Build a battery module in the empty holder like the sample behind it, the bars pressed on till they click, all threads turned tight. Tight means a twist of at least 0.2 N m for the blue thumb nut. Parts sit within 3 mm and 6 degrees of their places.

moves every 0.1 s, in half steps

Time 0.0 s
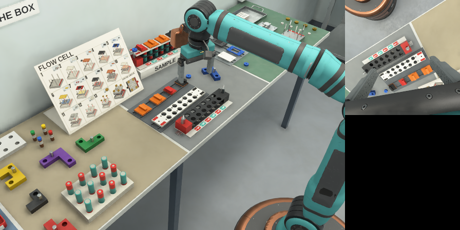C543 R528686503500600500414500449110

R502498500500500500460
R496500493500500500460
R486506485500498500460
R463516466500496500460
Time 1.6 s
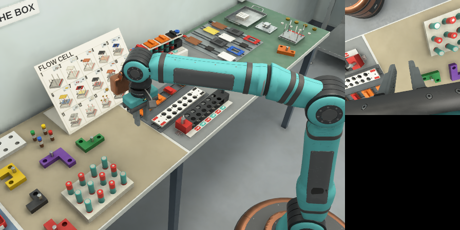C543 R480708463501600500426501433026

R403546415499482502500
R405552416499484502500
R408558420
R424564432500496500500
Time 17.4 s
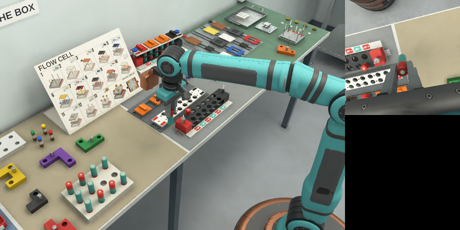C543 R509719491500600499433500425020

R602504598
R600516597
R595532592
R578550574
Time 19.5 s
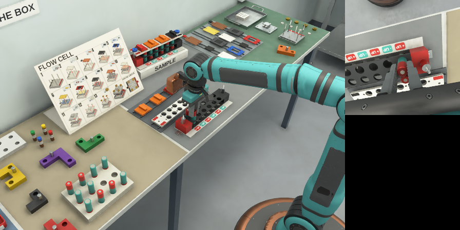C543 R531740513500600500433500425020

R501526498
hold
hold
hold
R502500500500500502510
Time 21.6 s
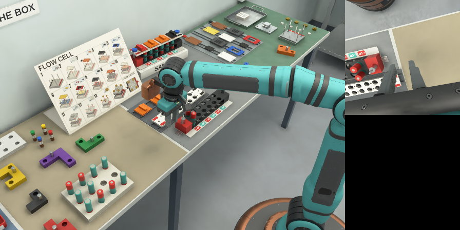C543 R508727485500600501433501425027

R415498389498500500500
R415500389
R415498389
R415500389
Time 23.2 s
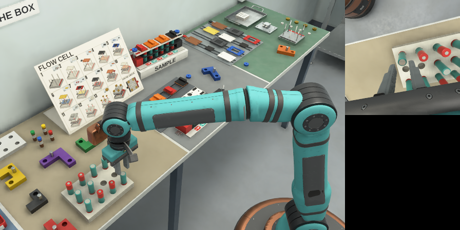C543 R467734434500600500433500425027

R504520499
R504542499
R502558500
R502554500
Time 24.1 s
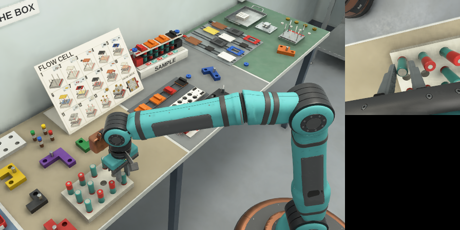C543 R467744434500600500433500425027

R502498500500500500486
hold
hold
hold
R504484499
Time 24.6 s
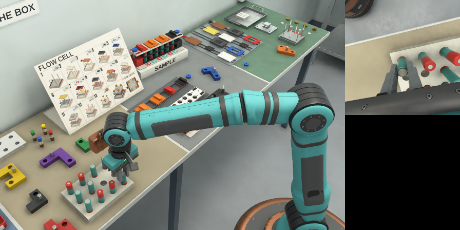C543 R467744434500600500433500425020

R504460499500500500492
R507426504
R514394515
R528382538
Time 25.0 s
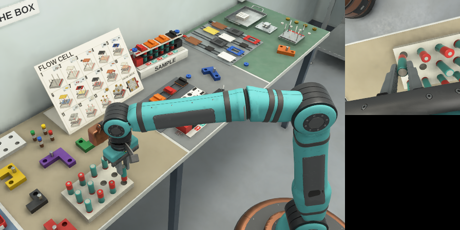C543 R468733435500600500433500425020

R549392564
R565418589
R578446607
R584468617
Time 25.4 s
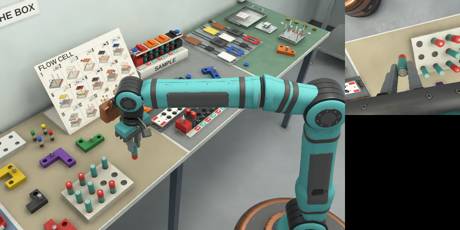C543 R478720450500600499433499425020

R587484621
R587494621
R587496621
R588498623
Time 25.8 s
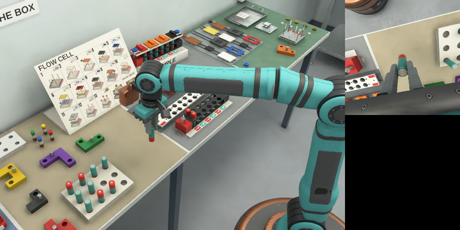C543 R492719469500600499433499425020

R590496622
R590498622
R590498622
R588498623
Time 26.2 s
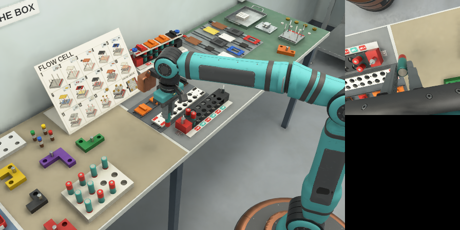C543 R506719489500600499433499425020

R590498622
R590500622
R588502623
R587512621
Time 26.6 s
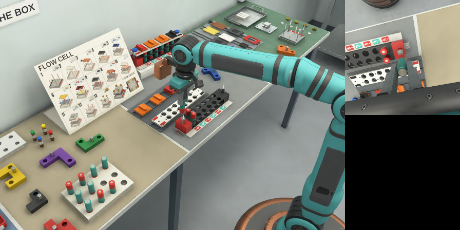C543 R520719509500600499433499425020

R584526617
R571546598
R549564566
R527566535
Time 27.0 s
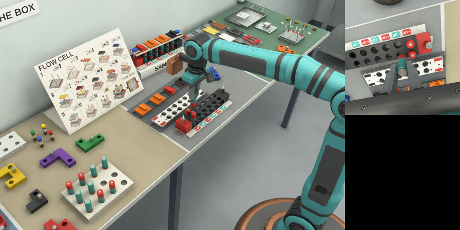C543 R531727524500600499433499425020

R511552512
R505528503
hold
R502502500
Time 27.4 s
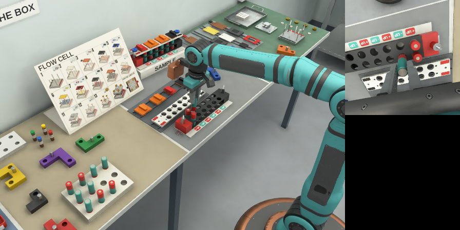C543 R532733525500600500433500425020

hold
hold
hold
R501502498
R501506498
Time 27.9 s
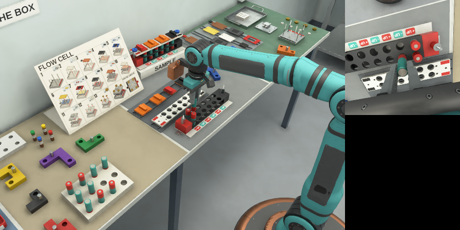C543 R532733525500600500433500425020

R501510498
R502514500
R502530500
R502544500
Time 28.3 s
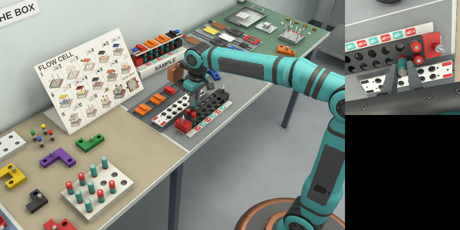C543 R532737524500600500433500425020

R502550500
R501542498
R501528498
hold
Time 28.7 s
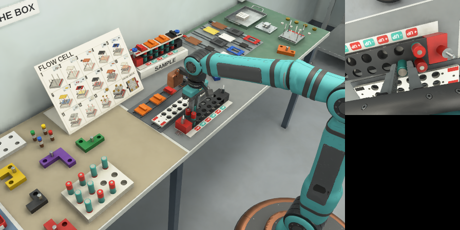C543 R531744524500600500433500425020

R502502500
hold
hold
R502498500500500500510
R502498500500500500507
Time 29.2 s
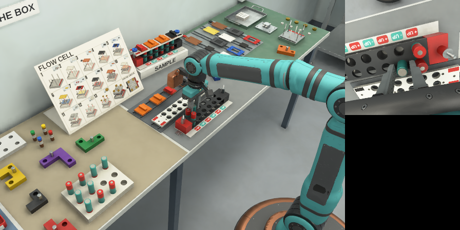C543 R531744524500600500433500425029

hold
hold
R502484500
R502460500
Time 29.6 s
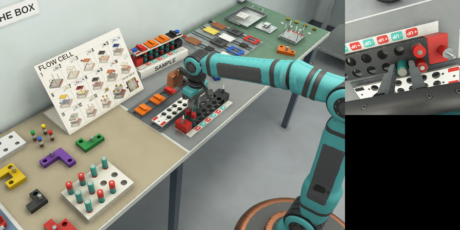C543 R531744524500600500433500425027

R491432490
R472412470
R444414448
R420434425
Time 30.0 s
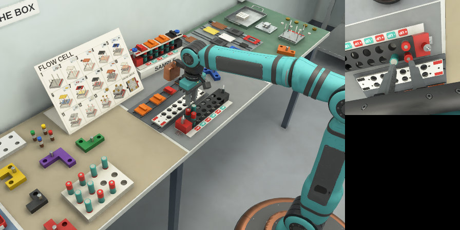C543 R526730520500600500433500425027

R404460410
R393480401
R393490399
R390496397
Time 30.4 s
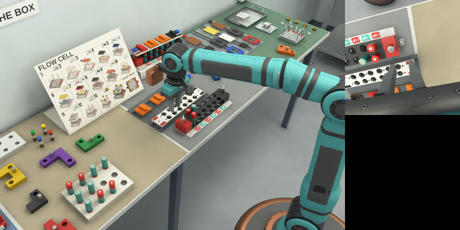C543 R509727504501600500433501425027

R390498397
R390498397
R390498397
R391498399
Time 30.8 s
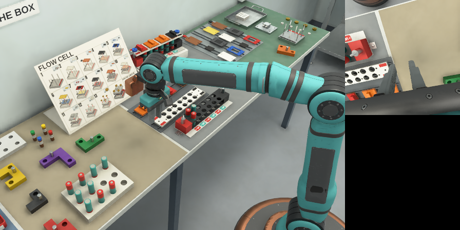C543 R490727488501600500433501425027

R391498399
R393498399
R391498399
R391498399
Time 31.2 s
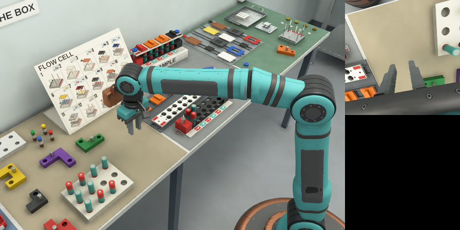C543 R472727472501600500433501425027

R391502399
R393506399
R403516407
R419528421
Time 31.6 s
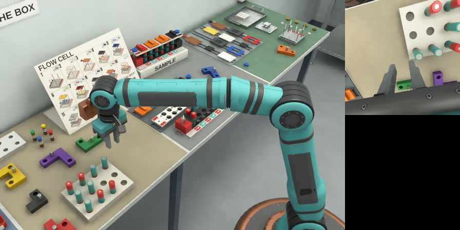C543 R455729456501600500433501425027

R443532444
R468528469
R486518487
R499506494500500502500
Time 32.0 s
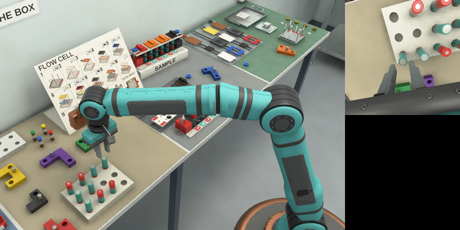C543 R449733451500600500433500425027

R501502498
hold
hold
hold
R502518500
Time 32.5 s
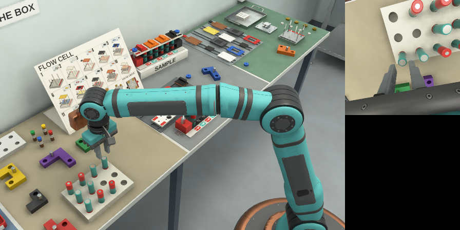C543 R448734451500600500433500425027

R502540500
R502556500
R502554500
R504536499
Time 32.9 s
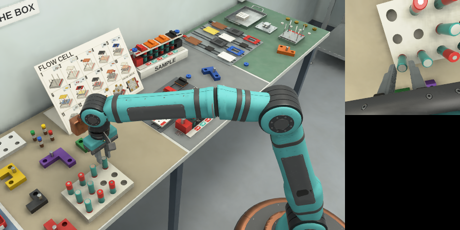C543 R448741451500600500433500425027

hold
hold
R502498500
hold
hold
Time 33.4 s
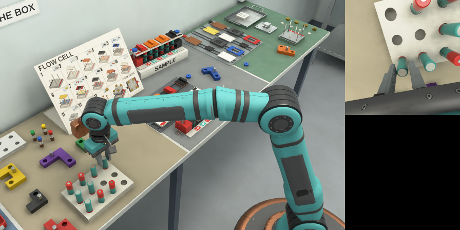C543 R448744451500600500433500425027

R502496500500500500486
hold
hold
hold
R504482499500500500492
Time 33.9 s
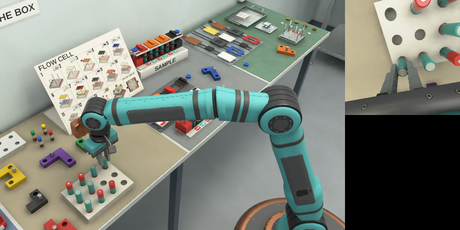C543 R448744451500600500433500425020

R504458499
R509426504
R517394512
R538384528
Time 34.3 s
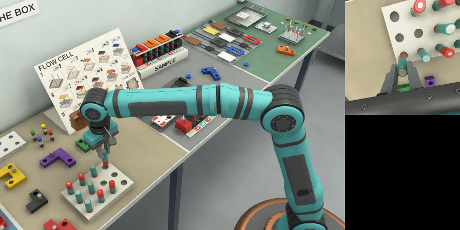C543 R449735452500600500433500425020

R565392548
R591416568
R607446583
R617468589
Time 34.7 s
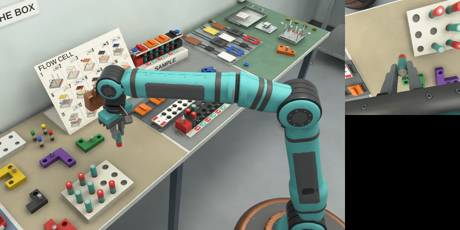C543 R464720463500600500433500426020

R619484590
R621492592
R621496592
R621498592
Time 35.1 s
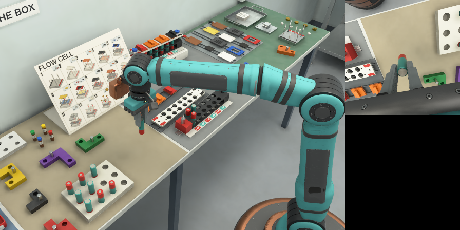C543 R483719478500600500433500425020

R621498592
R619498592
R620496594
R620496594
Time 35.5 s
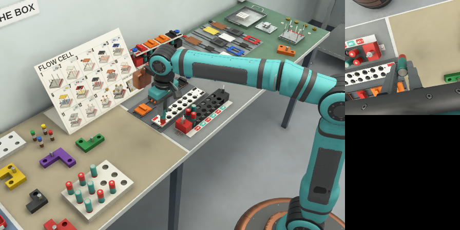C543 R502719493500600500433500425020

R622496594
R621498592
R621500592
R619512590
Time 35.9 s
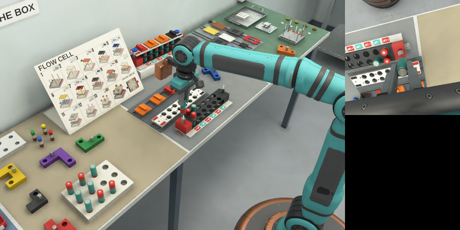C543 R522719508500600500433499425020

R617526589
R596546573
R566564550
R535566526
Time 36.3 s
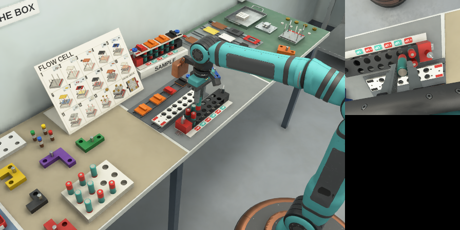C543 R535726518500600500433500426020

R515552511
R505530503
hold
R502502500
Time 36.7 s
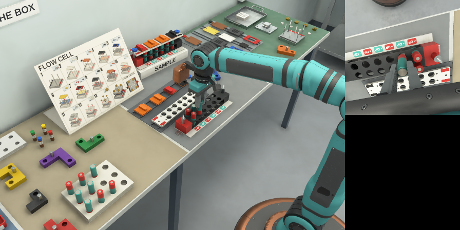C543 R537733520500600500433500425020

hold
hold
R501502498
R501506498
R501510498
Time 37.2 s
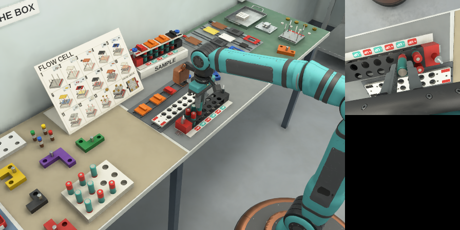C543 R537733519500600500433500425020

R502514500
R502530500
R502544500
R501550498
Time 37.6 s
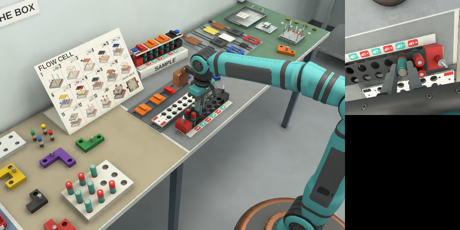C543 R537739520500600500433500425020

R501542498
R501526498
hold
R502502500
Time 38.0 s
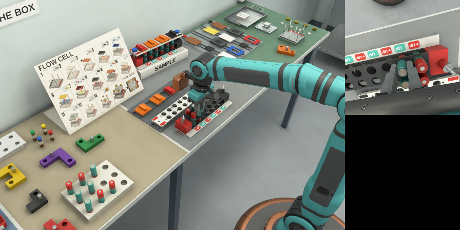C543 R537744519500600500433500425020

hold
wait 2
R502498500500500500510
R502498500500500500507
hold
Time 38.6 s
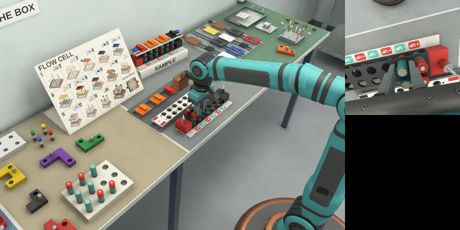C543 R537744520500600500433500425027

hold
R502494500
R502472500
R499446494
R484420477
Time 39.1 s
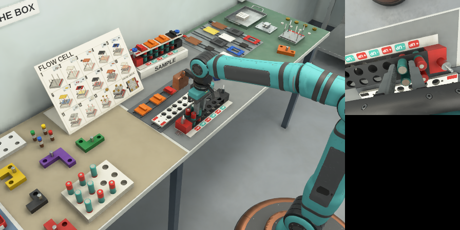C543 R537741520500600500433500425027

R466410453
R443424426
R425446405
R414472392
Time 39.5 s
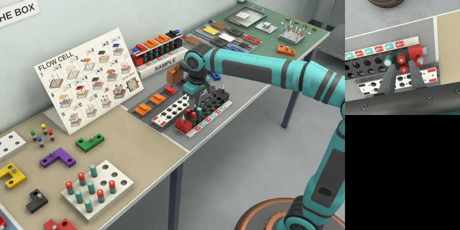C543 R531729512500600500433500425027

R408486385
R407494383
R407498381
R407498381
